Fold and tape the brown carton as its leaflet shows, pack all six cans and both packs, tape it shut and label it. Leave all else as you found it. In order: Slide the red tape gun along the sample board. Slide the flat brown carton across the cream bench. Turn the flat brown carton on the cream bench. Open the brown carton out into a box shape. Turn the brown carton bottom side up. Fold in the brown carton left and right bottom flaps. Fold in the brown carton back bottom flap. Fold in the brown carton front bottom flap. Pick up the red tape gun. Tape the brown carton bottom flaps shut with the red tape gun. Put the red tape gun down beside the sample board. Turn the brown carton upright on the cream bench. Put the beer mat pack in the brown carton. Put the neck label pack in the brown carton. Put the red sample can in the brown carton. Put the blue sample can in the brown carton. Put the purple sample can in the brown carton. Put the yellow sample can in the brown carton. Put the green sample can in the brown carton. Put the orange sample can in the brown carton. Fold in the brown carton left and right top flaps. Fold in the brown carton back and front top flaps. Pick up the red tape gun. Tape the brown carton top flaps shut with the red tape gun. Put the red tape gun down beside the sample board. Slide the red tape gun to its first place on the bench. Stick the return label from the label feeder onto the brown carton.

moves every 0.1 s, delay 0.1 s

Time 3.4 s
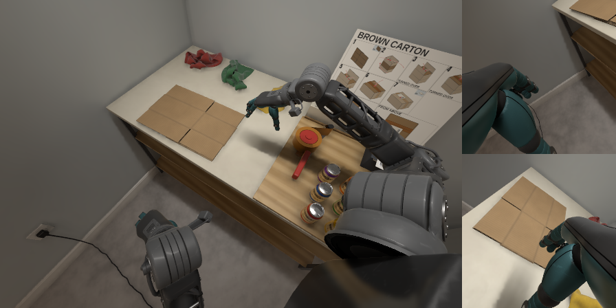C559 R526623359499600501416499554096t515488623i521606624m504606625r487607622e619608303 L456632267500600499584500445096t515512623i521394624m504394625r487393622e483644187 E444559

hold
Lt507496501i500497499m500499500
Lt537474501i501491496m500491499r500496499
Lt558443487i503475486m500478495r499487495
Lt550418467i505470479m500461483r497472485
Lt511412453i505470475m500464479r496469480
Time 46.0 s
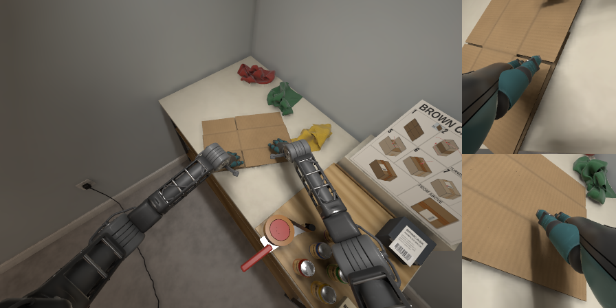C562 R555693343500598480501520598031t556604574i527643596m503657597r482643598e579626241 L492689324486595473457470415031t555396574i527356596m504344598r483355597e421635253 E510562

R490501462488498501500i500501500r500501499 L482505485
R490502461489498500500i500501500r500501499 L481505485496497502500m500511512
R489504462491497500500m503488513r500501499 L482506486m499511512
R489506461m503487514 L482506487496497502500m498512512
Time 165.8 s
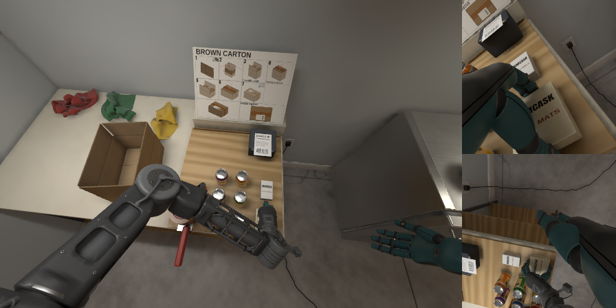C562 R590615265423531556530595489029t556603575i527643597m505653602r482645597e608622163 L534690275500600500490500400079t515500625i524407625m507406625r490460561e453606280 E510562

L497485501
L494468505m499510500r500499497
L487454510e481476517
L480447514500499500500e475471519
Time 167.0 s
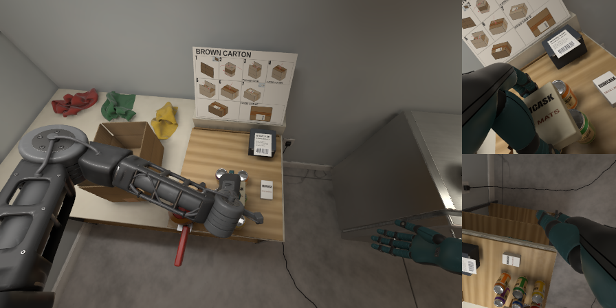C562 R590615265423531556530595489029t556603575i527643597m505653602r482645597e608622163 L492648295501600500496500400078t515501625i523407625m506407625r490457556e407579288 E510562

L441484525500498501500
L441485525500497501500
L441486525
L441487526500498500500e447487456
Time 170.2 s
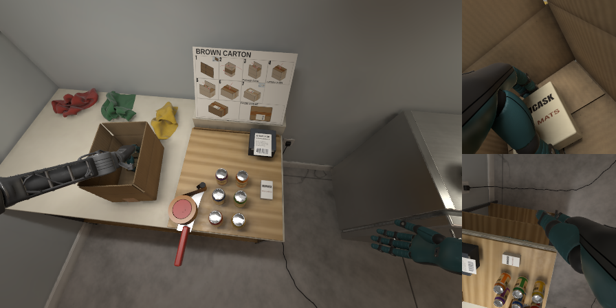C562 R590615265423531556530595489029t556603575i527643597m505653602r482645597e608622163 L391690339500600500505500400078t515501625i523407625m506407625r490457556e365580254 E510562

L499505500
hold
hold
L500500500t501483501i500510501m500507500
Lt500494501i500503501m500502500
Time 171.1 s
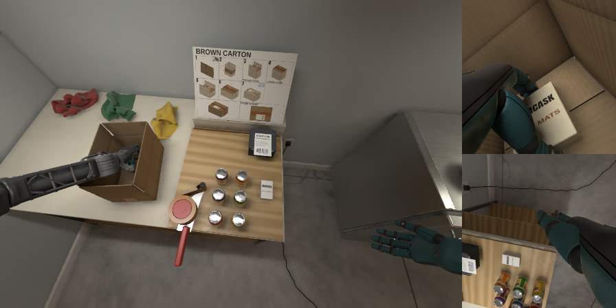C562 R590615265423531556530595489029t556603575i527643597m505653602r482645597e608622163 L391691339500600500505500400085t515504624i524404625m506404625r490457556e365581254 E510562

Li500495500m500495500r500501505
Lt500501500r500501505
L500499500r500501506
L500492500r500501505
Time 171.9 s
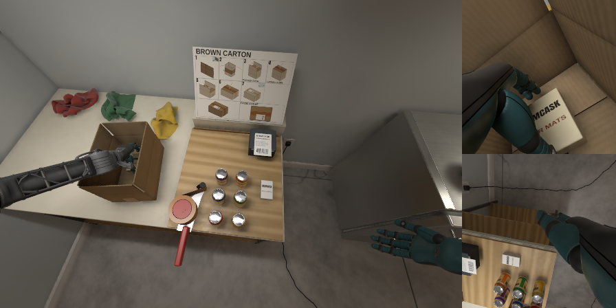C562 R590615265423531556530595489029t556603575i527643597m505653602r482645597e608622163 L391680339500600500505500400094t515508624i524398625m506398625r490460566e362576250 E510562

L502446497
L503442497
L504441496t500505499i500496499m500495500
L510443495
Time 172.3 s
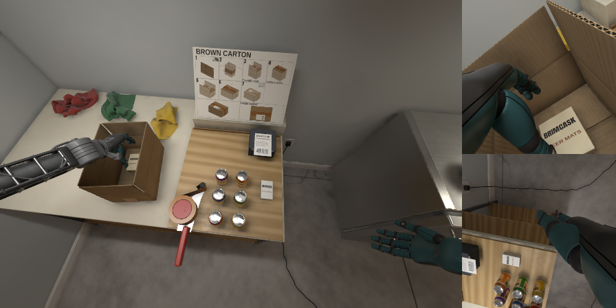C562 R590615265423531556530595489029t556603575i527643597m505653602r482645597e608622163 L392657337500600500505500400096t515509624i524397625m506397626r490460566e357570239 E510562

L519447495
L533457493499501500500
L546469491499502500500
L556482489500503500500
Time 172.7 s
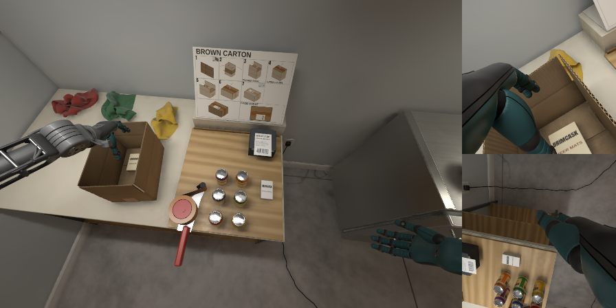C562 R590615265423531556530595489029t556603575i527643597m505653602r482645597e608622163 L402640335500600500504500400096t515513623i524394624m506394625r490460566e356568237 E510562

L561492488
L564499487500502499500e513496533
L565503487e517496538
L564506487500502500500e523497542
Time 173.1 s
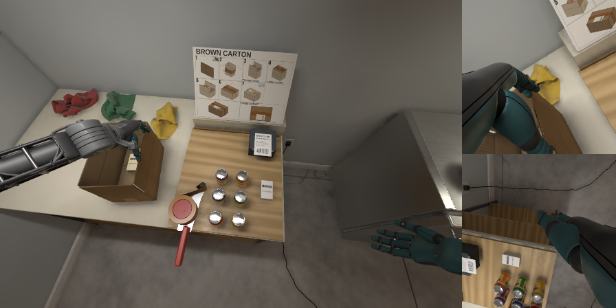C562 R590615265423531556530595489029t556603575i527643597m505653602r482645597e607622163 L427638330500600500501500400096t515513623i524394624m506394625r490460566e361567249 E510562

L563510487e528502544
L563511487500502500500e533503545
L564513486e537503545
L563515486499502500500
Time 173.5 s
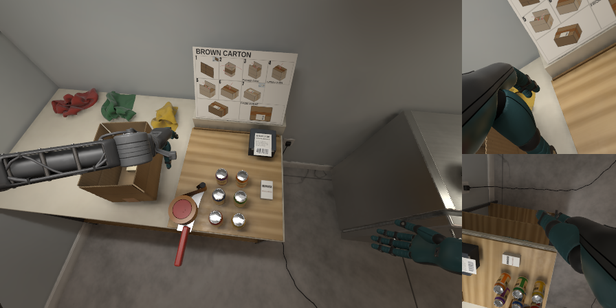C562 R590615265423531556530595489029t556603575i527643597m505653602r482645597e608622163 L452641325500600500499500400096t515513623i524394624m506394625r490460566e373567267 E510562

L562516487500502500500
L562516487500502500500e550512537
L562517486500502499500e553511533
L562518487500502499500
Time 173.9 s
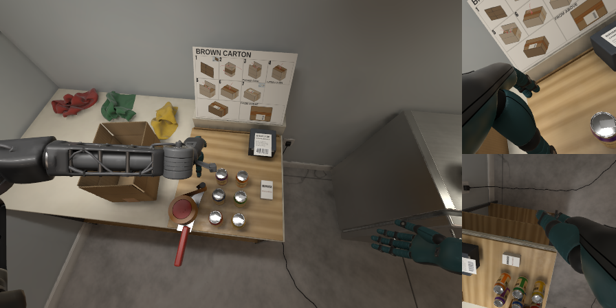C562 R590615265423531556530595489029t556603575i527643597m505653602r482645597e608622163 L481648319500600500496500400096t515513623i524394624m506394625r490460566e393572283 E510562

L561519487500502500500
L561520486e559519518
L561521486500502500500e560517513
L560522487e560519507
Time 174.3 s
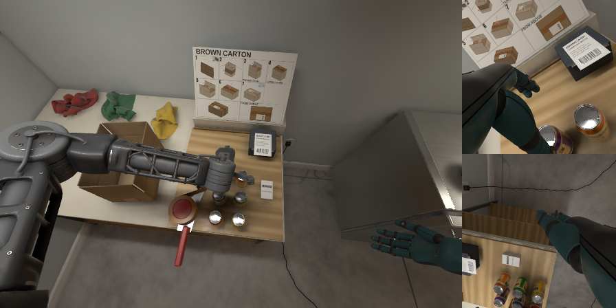C562 R590615265423531556530595489029t556603575i527643597m505653602r482645597e608622163 L506657314500600499494499400096t515513623i524394624m506394625r490460566e418579291 E510562

L559524487501502499500e558522501
L556527487501502499500e556523496
L552530488500502500500e553523492
L543530491500502500500e544521489
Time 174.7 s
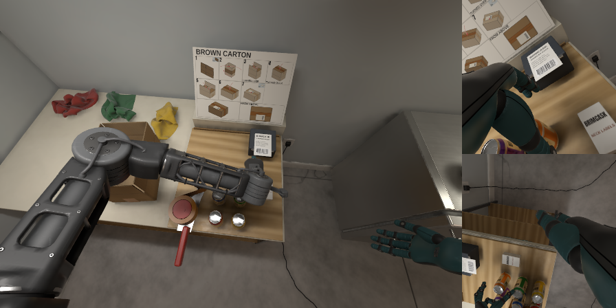C562 R590615265423531556530595489029t556603575i527643597m505653602r482645597e608622163 L526666309500600500492500400096t515513623i524394624m506394625r490460566e441589290 E510562

L532527493e533518489
L516517496
hold
hold
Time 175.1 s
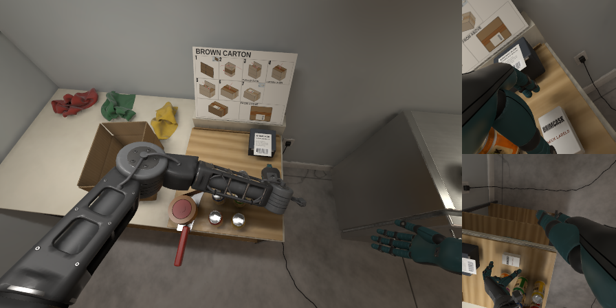C562 R590615265423531556530595489029t556603575i527643597m505653602r482645597e608622163 L538675307500600500491500400096t515513623i524394624m506394625r490460566e450593287 E510562

hold
L500507499
L499515498
L499522497500501500500
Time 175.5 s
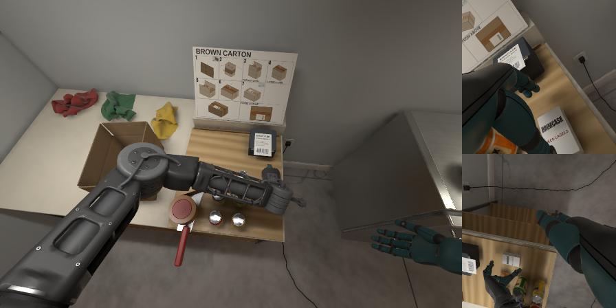C562 R590615265423531556530595489029t556603575i527643597m505653602r482645597e608622163 L537678307500600500490500400096t515513623i524394624m506394625r490460566e450595286 E510562

L499523497
L499523498
L499520500e505508495
L499517500
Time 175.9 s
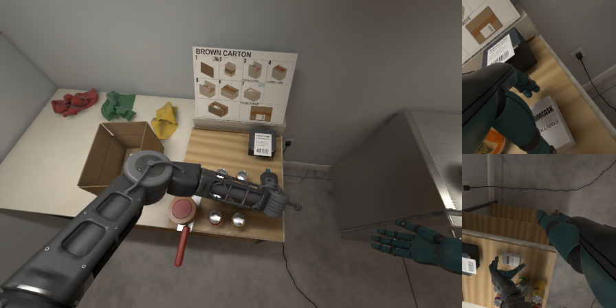C562 R590615265423531556530595489029t556603575i527643597m505653602r482645597e608622163 L537686306500600500490500401096t515513623i524394624m506394625r490460566e452600284 E510562

L500513500
L500508500
hold
hold
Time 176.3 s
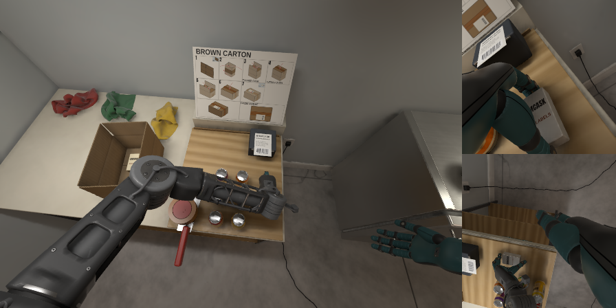C562 R590615265423531556530595489029t556603575i527643597m505653602r482645597e608622163 L537690306500600500490500401096t515513623i524394624m506394625r490460566e453601283 E510562

Lt500492502i500508501m500506500
Lt500486502i500515501m500512500
Lt500485501i500514501
Lt500498501i500505500m500512500
Lt501497502i499503501m500499500
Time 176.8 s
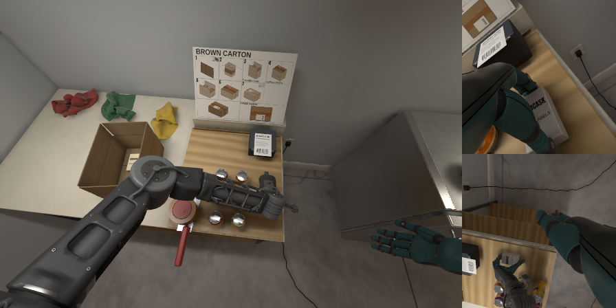C562 R590615265423531556530595489029t556603575i527643597m505653602r482645597e608622163 L537690306500600500490500401088t514506623i524403625m506402625r490460566e452601283 E510562

Lt501488504i499508501m500502500r500500497
Lt500480502i499511501m500505500
Lt500482502m500508500r500500497
Lt501483501i500512501m500511500r500500497
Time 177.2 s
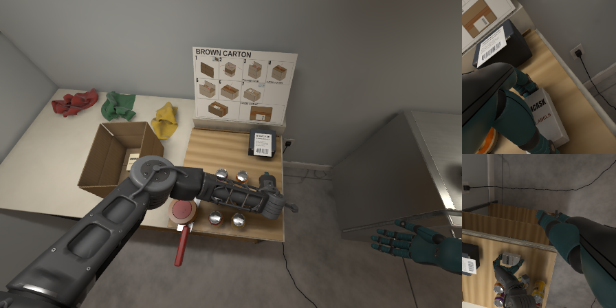C562 R590615265423531556530595489029t556603575i527643597m505653602r482645597e608622163 L537690306500600500490500401077t515498626i523407626m506405625r490460564e452601283 E510562

Lt501484500i499513500
Lr500500497
Lr500499497
Lt501483501
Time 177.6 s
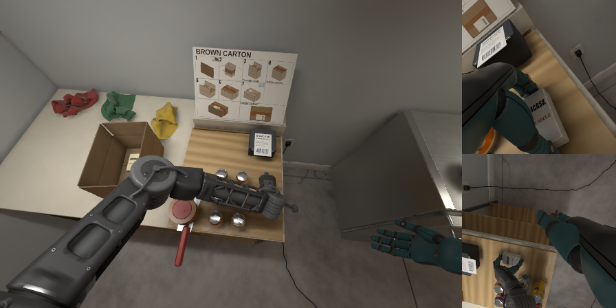C562 R590615265423531556530595489029t556603575i527643597m505653602r482645597e608622163 L537690306500600500490500401075t515498626i523408625m506408625r490460560e452601283 E510562

L500498499r500499497
L497484500
L493467503e486481512
L485452508500499500500m500507500r500499499e477471517
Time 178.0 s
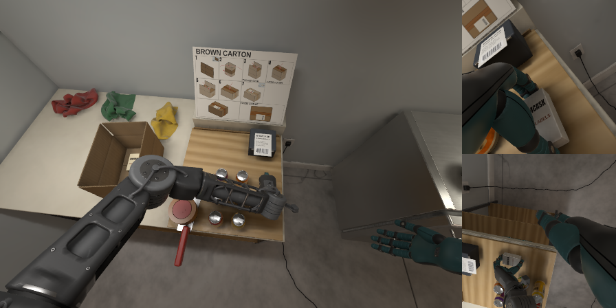C562 R590615265423531556530595489029t556603575i527643597m505653602r482645597e608622163 L536686306500600500490500401075t515499626i523409625m506408625r490458557e450598285 E510562

L476445510e469469517
L465446511500499500500e459469515
L456452513500498500500e452468512
L448460514e447470507
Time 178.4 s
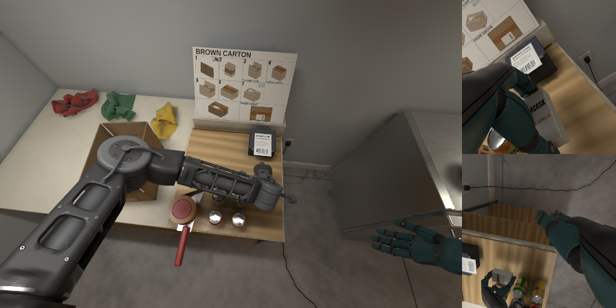C562 R590615265423531556530595489029t556603575i527643597m505653602r482645597e608622163 L525665310500600501491501400075t515499626i523409625m506408626r490457556e434585291 E510562

L444465514499498501500
L440471513499497501500
L438475513e439479489
L436479513500497500500e438480483
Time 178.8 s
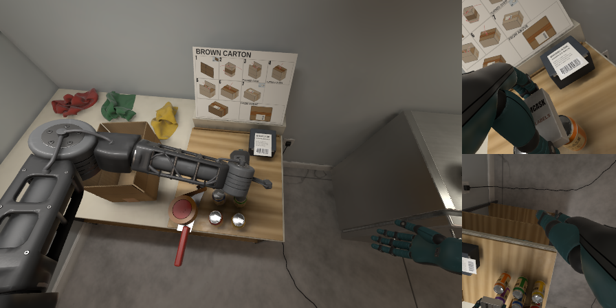C562 R590615265423531556530595489029t556603575i527643597m505653602r482645597e608622163 L502652315500600500494500400075t515499626i523409625m506408626r490457556e410576289 E510562

L435481514500497500500e439482477
L434484513e442486471
L435485513499498501500e443488466
L435486513499497500500e448489462
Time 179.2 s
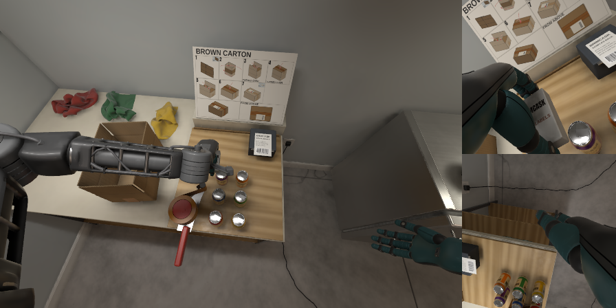C562 R590615265423531556530595489029t556603575i527643597m505653602r482645597e608622163 L472643321500600500498500400075t515499626i523409625m506408626r490457556e385569278 E510562

L434487513500497500500e450491457
L433488513e456492455
L433490512500498501500
L434490513500497500500
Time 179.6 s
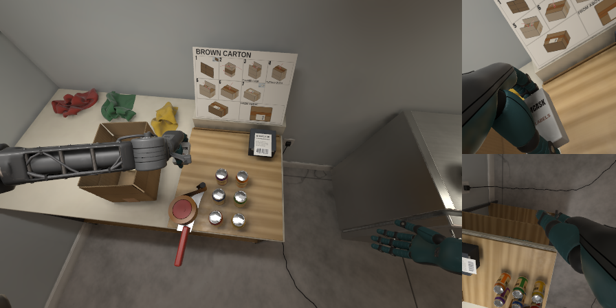C562 R590615265423531556530595489029t556603575i527643597m505653602r482645597e608622163 L449639325500600500500500400075t515499626i523409625m506408626r490457556e367566259 E510562

L434491513
L433492513500498500500
L433493513
L433494513500498501500
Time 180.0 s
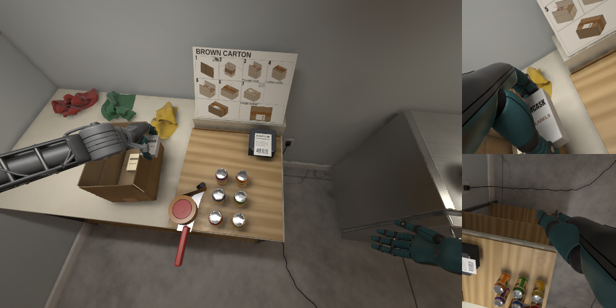C562 R590615265423531556530595489029t556603575i527643597m505653602r482645597e608622163 L418635331500600500503500400075t515499626i523409625m506408626r490457556e357567241 E510562

L435497512
L443505511
L455515511
L472530510
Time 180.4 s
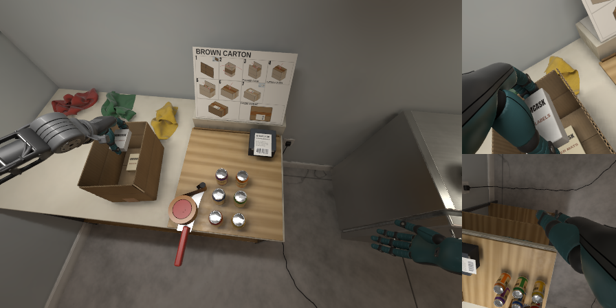C562 R590615265423531556530595489029t556603575i527643597m505653602r482645597e608622163 L397636334500600500505500400075t515499626i523409625m506408626r490457556e355568232 E510562

L486542509
L494549507
L496551506
L497551504e508506523
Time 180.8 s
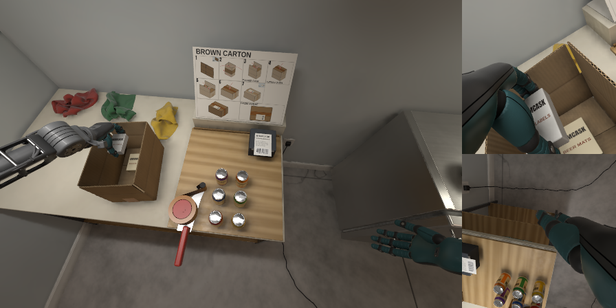C562 R590615265423531556530595489029t556603575i527643597m505653602r482645597e608622163 L391656338500600500505500400075t515499626i523409625m506408626r490457556e357570239 E510562

L498549502e510506524
L499543501
L499540499
L499532499
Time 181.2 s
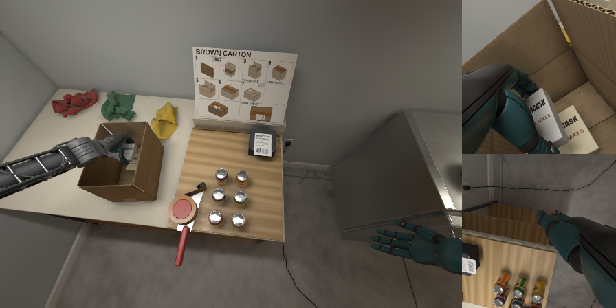C562 R590615265423531556530595489029t556603575i527643597m505653602r482645597e608622163 L390672339500600500505500400075t515499626i523409625m506408626r490457556e360573247 E510562

L499523499
L500517500
L500515500
L500512500
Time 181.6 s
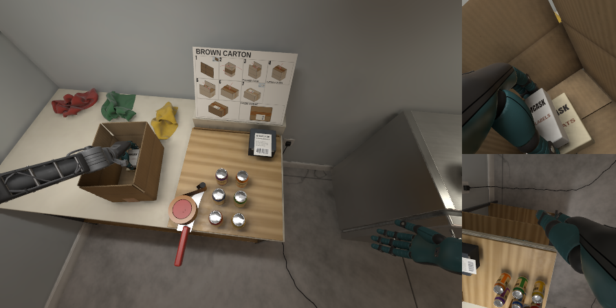C562 R590615265423531556530595489029t556603575i527643597m505653602r482645597e608622163 L390682339500600500505500400075t515499626i523409625m506408626r490457556e363576251 E510562

L500509500
L500505500
hold
hold
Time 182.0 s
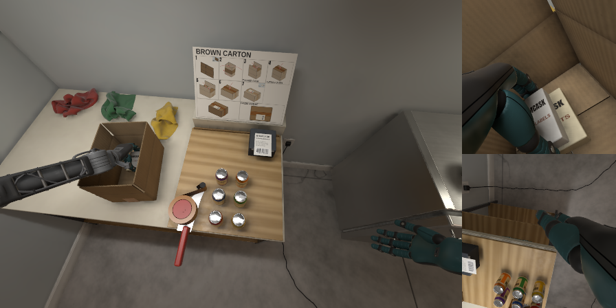C562 R590615265423531556530595489029t556603575i527643597m505653602r482645597e608622163 L390685339500600500505500400075t515499626i523409625m506408626r490457556e363578252 E510562

hold
hold
hold
L499500500
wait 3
Lt501491501i500505501m500503500
Lt499500500i500501500m500501500
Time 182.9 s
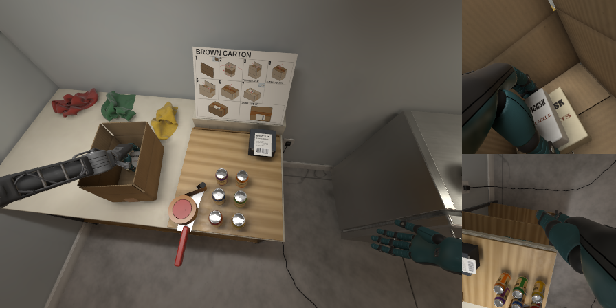C562 R590615265423531556530595489029t556603575i527643597m505653602r482645597e608622163 L390685339500600500505500400075t515499626i523409625m506408626r490457556e363578252 E510562

Lt500502500i500498500m500498500
Lt500503500i500497500m500497500
hold
hold
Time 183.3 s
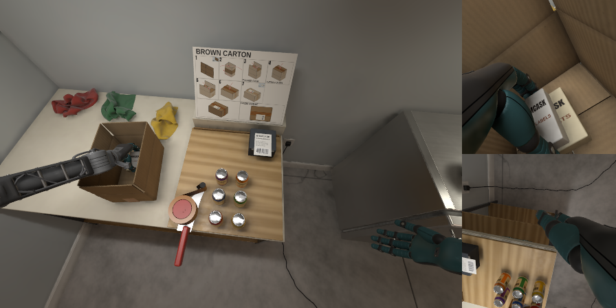C562 R590615265423531556530595489029t556603575i527643597m505653602r482645597e608622163 L390685339500600500505500400082t515503626i524405626m506405626r490457556e363578252 E510562

L500496500
L500488500
L500476500
L501466499i500496500m500497500r500501504
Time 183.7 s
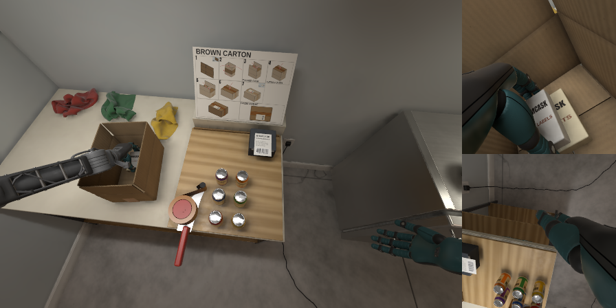C562 R590615265423531556530595489029t556603575i527643597m505653602r482645597e608622163 L390681339500600500505500400083t515503626i524405626m506405626r490457556e362576250 E510562

L501457498t500501499r500502506
L502450497m500497500r500502506
L504445496t500502499r500501505
L506442495r500500504
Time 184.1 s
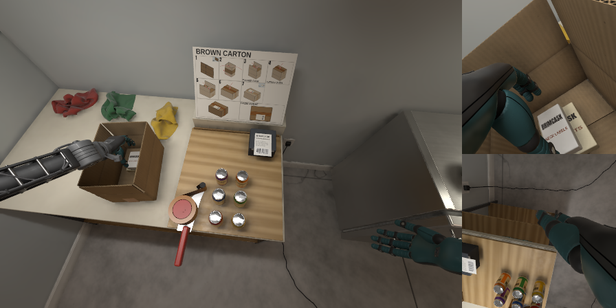C562 R590615265423531556530595489029t556603575i527643597m505653602r482645597e608622163 L390664338500600501505501400087t515503625i524401626m506402626r490460562e357571240 E510562

L511444492499498499500t500497500i500505500m500504500r500500503
L518448488499496499500
L530457483500495500500m500504500
L541468477500494500500t500497500i500504500m500504500
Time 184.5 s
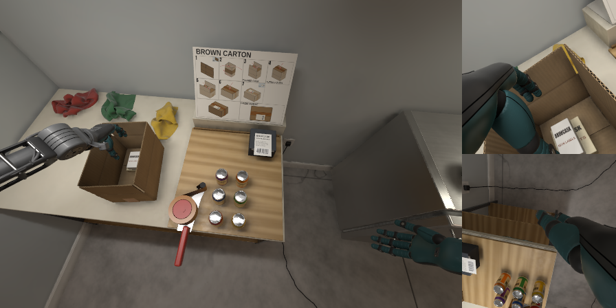C562 R590615265423531556530595489029t556603575i527643597m505653602r482645597e608622163 L396642333500600500508500400080t515501625i524406626m506405626r490460566e355568232 E510562

L549480472500493500500t500501500i500499500m500500499
L553489469499493500500t500495500i500503500m500503499r500500499
L555496468499493500500t500498500i500501500m500502500r500500501
Re500500501 L555501468500494500500t500495500i500503500m500504500r500500499e510497530
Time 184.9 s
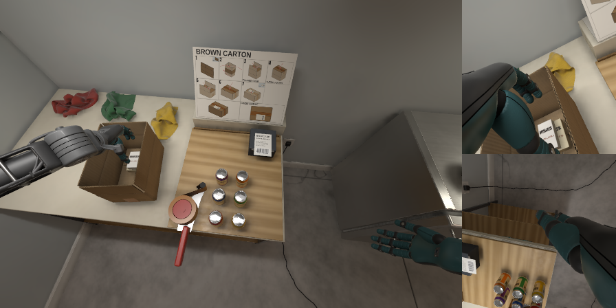C562 R590615265423531556530595489029t556603575i527643597m505653602r482645597e608622163 L416634322500600500518500402075t515498625i524408626m506408625r490460565e356568236 E510562

L555506467500494500500t500501500i500501500m500500501r500500501
L554508467500493500500t500495500i500503500m500503500r500500499
L554512465499493500500t500502500i500499500m500499500r500500501
L553514465499494500500i500499500e537504555
